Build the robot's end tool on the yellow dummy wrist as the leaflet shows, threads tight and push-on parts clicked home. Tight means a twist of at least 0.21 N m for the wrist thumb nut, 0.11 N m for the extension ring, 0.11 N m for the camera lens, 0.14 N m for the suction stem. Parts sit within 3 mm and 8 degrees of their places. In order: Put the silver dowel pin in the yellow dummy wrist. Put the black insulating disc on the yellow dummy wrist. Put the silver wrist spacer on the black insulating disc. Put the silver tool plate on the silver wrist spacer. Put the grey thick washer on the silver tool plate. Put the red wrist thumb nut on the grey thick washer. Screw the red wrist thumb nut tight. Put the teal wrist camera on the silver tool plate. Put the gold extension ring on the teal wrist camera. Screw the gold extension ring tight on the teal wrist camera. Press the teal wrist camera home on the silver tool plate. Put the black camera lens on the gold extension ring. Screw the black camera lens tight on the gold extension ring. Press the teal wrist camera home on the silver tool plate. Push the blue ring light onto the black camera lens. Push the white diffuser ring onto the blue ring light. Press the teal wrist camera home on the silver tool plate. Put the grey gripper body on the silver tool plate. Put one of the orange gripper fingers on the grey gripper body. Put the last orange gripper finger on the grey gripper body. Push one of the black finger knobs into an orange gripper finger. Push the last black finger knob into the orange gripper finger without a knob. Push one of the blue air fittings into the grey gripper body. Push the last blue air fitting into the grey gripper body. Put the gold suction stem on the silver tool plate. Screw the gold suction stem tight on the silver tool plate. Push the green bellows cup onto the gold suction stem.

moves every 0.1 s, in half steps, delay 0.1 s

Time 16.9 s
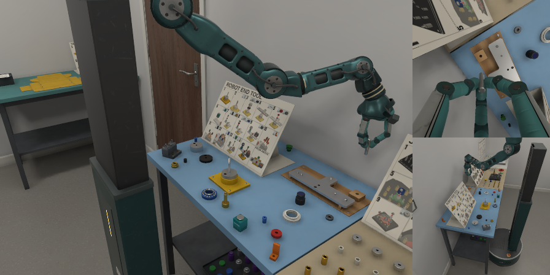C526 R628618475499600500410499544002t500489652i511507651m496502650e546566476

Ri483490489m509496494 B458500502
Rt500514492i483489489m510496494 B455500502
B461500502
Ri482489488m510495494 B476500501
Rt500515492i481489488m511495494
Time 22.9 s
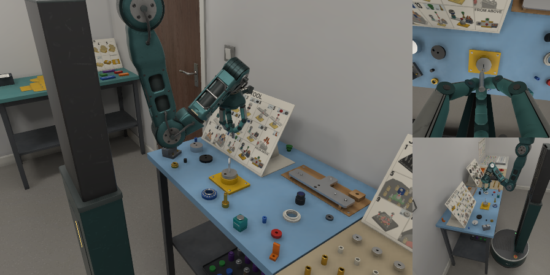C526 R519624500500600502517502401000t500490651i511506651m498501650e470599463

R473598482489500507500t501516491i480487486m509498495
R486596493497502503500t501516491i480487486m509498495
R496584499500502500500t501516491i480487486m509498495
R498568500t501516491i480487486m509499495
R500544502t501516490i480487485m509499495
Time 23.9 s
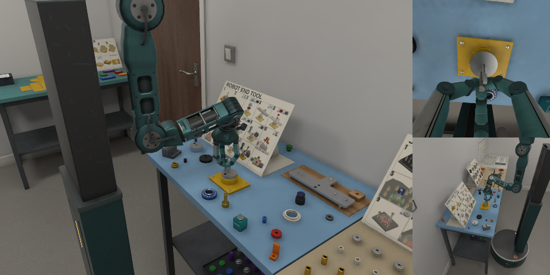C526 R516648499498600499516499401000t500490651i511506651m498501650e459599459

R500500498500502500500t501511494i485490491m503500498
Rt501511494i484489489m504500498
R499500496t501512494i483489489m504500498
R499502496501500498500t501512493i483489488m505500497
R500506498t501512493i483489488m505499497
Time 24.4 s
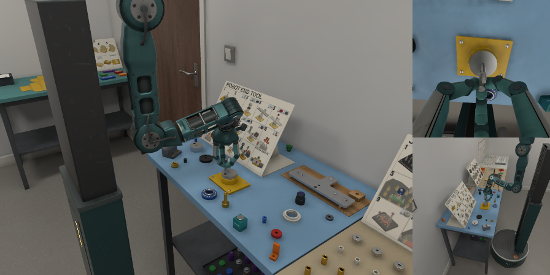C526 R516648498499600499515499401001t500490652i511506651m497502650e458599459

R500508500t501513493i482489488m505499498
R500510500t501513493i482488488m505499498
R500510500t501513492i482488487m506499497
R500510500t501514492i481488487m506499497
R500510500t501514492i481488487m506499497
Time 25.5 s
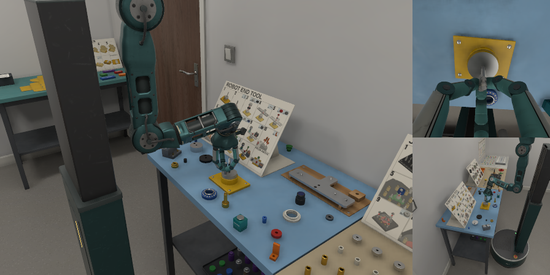C526 R516652498499600499515500401000t500490651i511506650m498501650e457599459

Rt501509495i488492493m504499498
Rt500501500i499499500m501500500
R500498502t500499500i501500500m499500500
Rt500499500i501501500m499501500
R502490501t500498499i501501499m498501499
R502470500t500498500i501501500m497501500
R499444504500494500500t500491500i507504500m488507501
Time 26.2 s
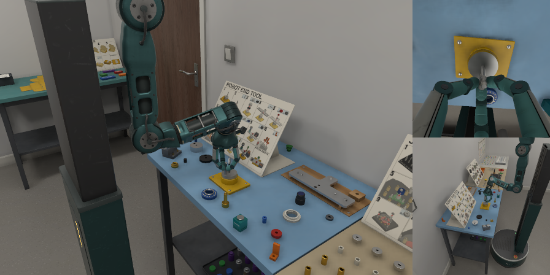C526 R516647498499600499515500401007t500486652i514508651m495503650e458599459

R494422516500484500500t500485501i513508501m482510502
R488426532500468502500t500482501i517510501m479512502
R482456550500448502500t500482500i517510501m480512501
R479490565500434500500t500483500i517510501m482511501
R480518577503430497500t500486500i514508500m485509500
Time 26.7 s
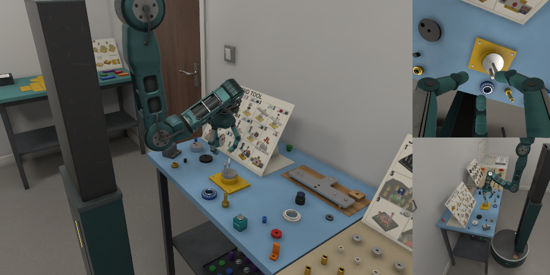C526 R513635508500600499550499413060t500462652i535520653m469518652e467599463

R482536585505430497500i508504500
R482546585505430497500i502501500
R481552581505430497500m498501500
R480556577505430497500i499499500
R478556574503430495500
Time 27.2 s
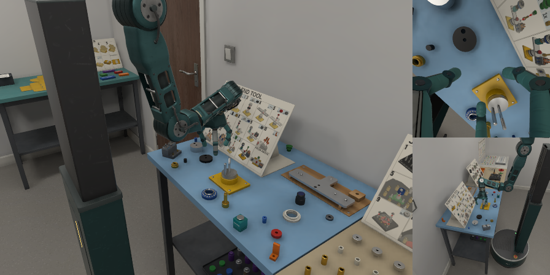C526 R508648531503600504593499463078t500453652i542524653m460523652e477597475

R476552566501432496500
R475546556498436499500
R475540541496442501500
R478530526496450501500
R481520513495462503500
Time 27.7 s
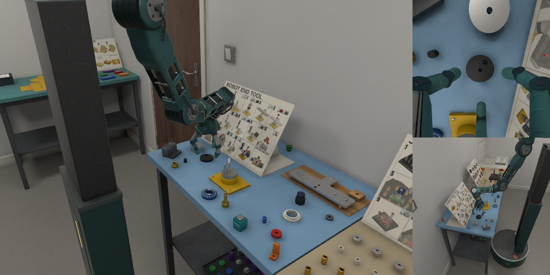C526 R501660544502600503598498519077t500453652i541524653m459523652e482591491

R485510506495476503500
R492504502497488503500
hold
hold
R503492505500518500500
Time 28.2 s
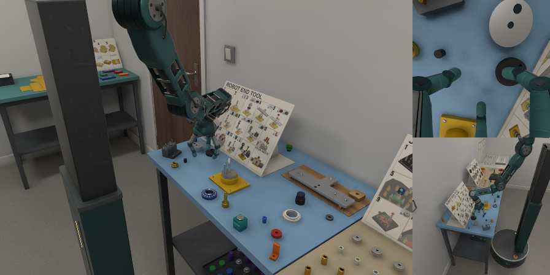C526 R499661545500600500595500531077t500453652i541524653m459523652e483589495

R507486511500538500500
R510488514500556500500
R511494518500568500500
R511500520502572500500
R511504520502574500500
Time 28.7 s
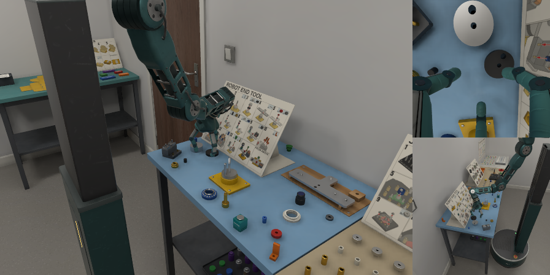C526 R502659549500600500598500479077t500453652i541524653m459523652e483590491

R511504520500576500500
R511504518500576500500
R509504520502574500500
R509506520501574498500
R509506518501568498500
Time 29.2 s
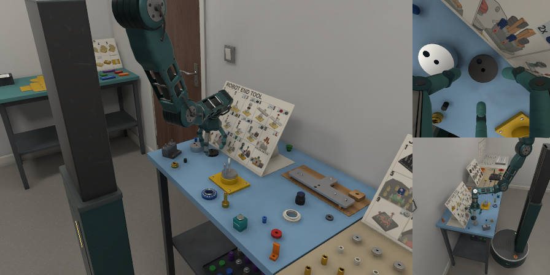C526 R505661555500600500560500420077t500453652i541524653m459523652e479593486

R508506515500558500500
R507502513500546500500
R504502509502536500500
R503502505501520498500
hold
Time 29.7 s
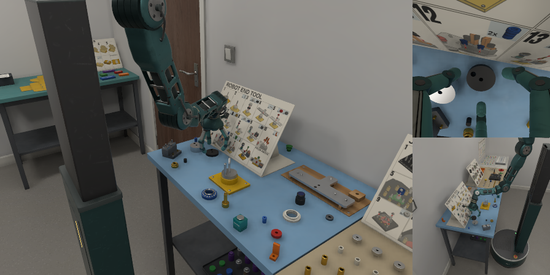C526 R506661558500600500524500403077t500453652i541524653m459523652e477594485

R500500500
hold
hold
hold
R500516498500496502500
R498534499500492502500
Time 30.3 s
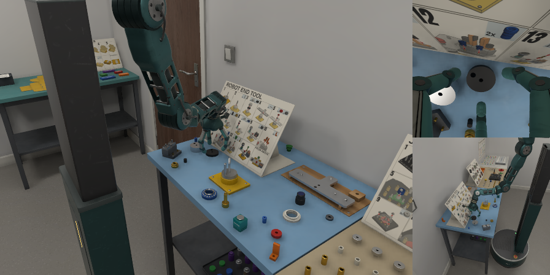C526 R506663558500600500526500403077t500453652i541524653m459523652e477594485

R500538498
R500534500500498500500
R500522498
R497522497
hold
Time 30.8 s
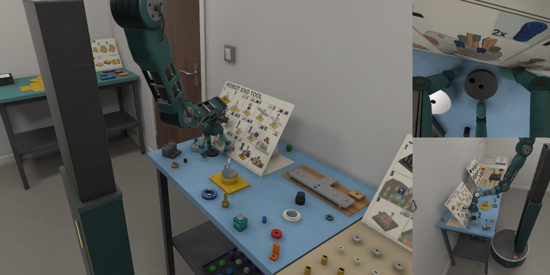C526 R506667558500600500528500404078t500453652i541524652m458524651e478593487

Rt500499500m501499502
Rt500503500i498499501m502499501
Rt500505500i496498501m504498501
hold
Rt500505500
Rt500505500
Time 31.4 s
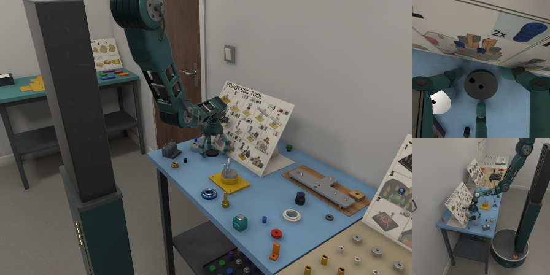C526 R506667558500600500528500404074t500459652i540523652m458524652e478593487

Rt500505500
Rt500505500i500500501m500500501
R497518497t500494500m501499501
R497494497t500492500i501500501
R497460497499496502500t500491500
R500418502500488500500t500497500
R500400498500474500500t500501500
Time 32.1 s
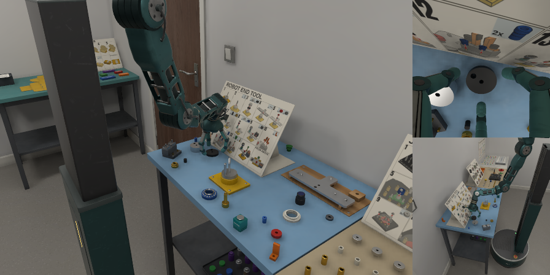C526 R506658558500600500532500405079t500451652i541524653m459524652e477594485

R500416498500454500500
R500440500500436500500t500501500
R502468501499426502500
R503490503499424502500
R501504504498424500500
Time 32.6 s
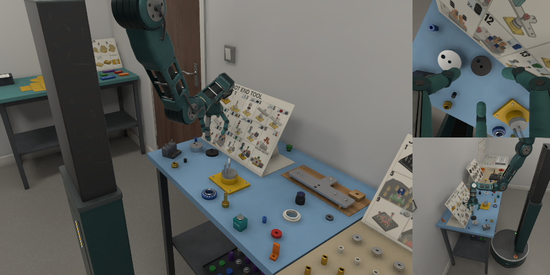C526 R506645558500600500578500438078t500453652i541524653m459523652e483590492

R500510500500426500500
R500512498500426500500
R500514500500426500500
R501516506500426500500
R504516509501428498500
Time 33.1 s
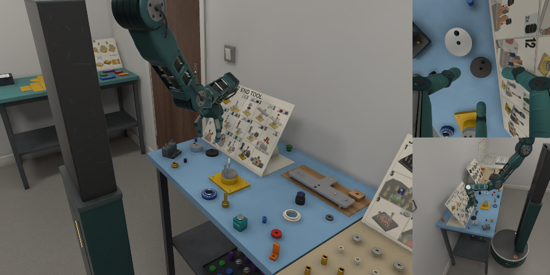C526 R506648558500600501600500503078t500453652i541524653m459523652e489583503

R504514507501434498500
R501512504500442498500
R500510500498456500500
R500504498498478500500
hold
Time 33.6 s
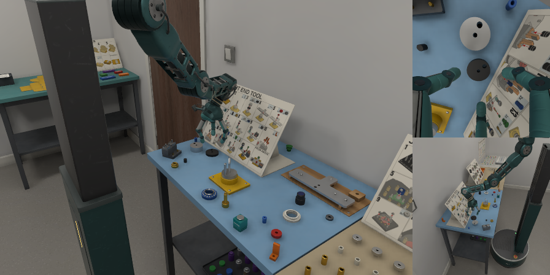C526 R507651559501600501588499547078t500453652i541524653m459523652e491576511

R500500500500498500500
hold
hold
R500502500
R500510500e500510500
R500526500e500528500
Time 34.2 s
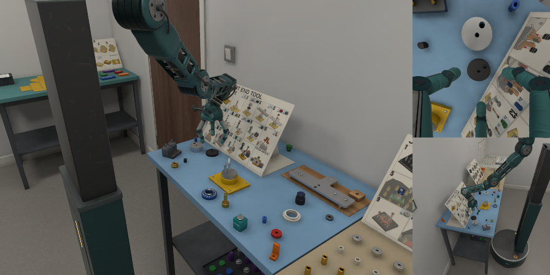C526 R507652559501600501588499548078t500453652i541524653m459523652e491576512

R500540498e500540500
R500544500e500542500
R500536500e500540500
R500522500e500528498
hold
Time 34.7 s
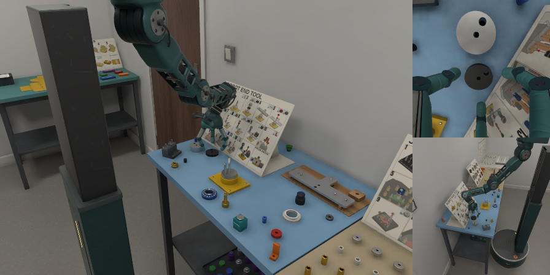C526 R507661559501600501588499548078t500453652i541524653m459523652e491586511

hold
hold
hold
R498512499498498500500
R497522495498496500500
